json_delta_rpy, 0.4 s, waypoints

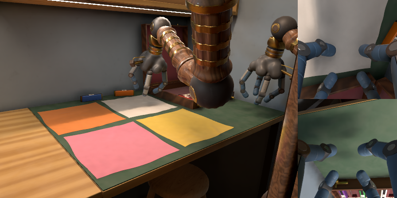R 405 -374 73, 28 -7 -96, 69 70 15, 60, tips 0 -40 179, 40 0 179, 0 40 179, -39 0 179. L 711 -16 69, 36 1 -93, 48 86 20, 65, tips 0 42 179, 42 0 178, 0 -43 178, -40 0 178. Base. Camera -223 471 324, 85 -46 -28, -47 -88 3

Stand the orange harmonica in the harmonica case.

{"right": {"position": {"x": -0.1, "y": -0.1, "z": 0.0}, "thumb": {"thumb_x": 0.0, "thumb_y": 0.4, "thumb_z": 0.0}, "index": {"index_x": 0.1, "index_y": 0.0, "index_z": -0.1}, "middle": {"middle_x": 0.0, "middle_y": -0.4, "middle_z": -0.1}, "ring": {"ring_x": 0.5, "ring_y": 0.0, "ring_z": -0.1}}, "left": {"position": {"x": 51.3, "y": 25.8, "z": -0.7}, "rotation": {"roll": 3.1, "pitch": -1.2, "yaw": -12.9}, "grip": 0.31, "thumb": {"thumb_x": 0.0, "thumb_y": -2.6, "thumb_z": -0.1}, "index": {"index_x": -3.2, "index_y": 0.0, "index_z": 0.0}, "middle": {"middle_x": 0.0, "middle_y": 3.4, "middle_z": 0.4}, "ring": {"ring_x": 2.1, "ring_y": 0.0, "ring_z": 0.2}}, "base": {"forward": 0.2, "left": -0.1, "turn_left": 0.0}}
